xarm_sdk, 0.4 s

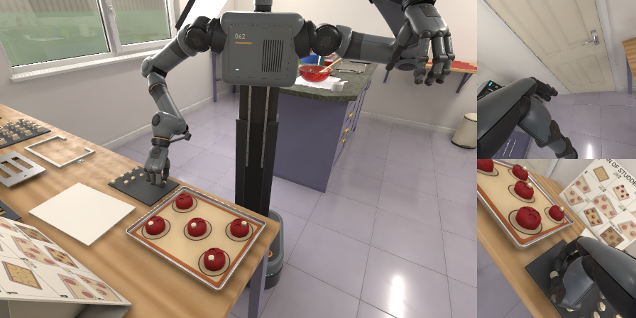R 401 -305 8, 0 1 -100, 100 -9 0, 2, tips 17 31 107, 25 56 109, 6 44 74, -13 40 66. L 440 358 445, 0 -2 -100, -97 -24 0, 96, tips 17 13 122, 29 -106 123, 6 -107 125, -18 -107 121. Base. Camera 1081 56 572, -84 -11 -53, -14 99 2
right.set_servo_cartesian([400.8, -304.7, 8.0, 180.0, -0.4, 85.0])
right.set_gripper_position(19)
right.move_thumb(17.3, 31.1, 107.4)
right.move_index(24.7, 55.8, 108.8)
right.move_middle(5.6, 43.8, 73.6)
right.move_ring(-13.1, 39.9, 65.9)
left.set_servo_cartesian([439.7, 357.6, 445.2, 179.7, -0.9, -75.9])
left.set_gripper_position(850)
left.move_thumb(16.9, 12.7, 122.0)
left.move_index(29.1, -106.0, 123.5)
left.move_middle(5.6, -106.9, 124.6)
left.move_ring(-18.0, -107.0, 121.0)
base.move(0.0, 0.0, 0.0)

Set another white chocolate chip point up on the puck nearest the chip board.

right.set_servo_cartesian([400.7, -304.8, 12.8, 180.0, -0.4, 85.0])
right.set_gripper_position(0)
right.move_thumb(18.1, 38.4, 105.3)
right.move_index(24.7, 49.7, 105.7)
right.move_middle(5.6, 43.8, 69.4)
right.move_ring(-13.1, 40.0, 60.7)
left.set_servo_cartesian([439.8, 357.6, 445.3, 179.7, -0.9, -75.9])
base.move(0.1, 0.0, 0.0)
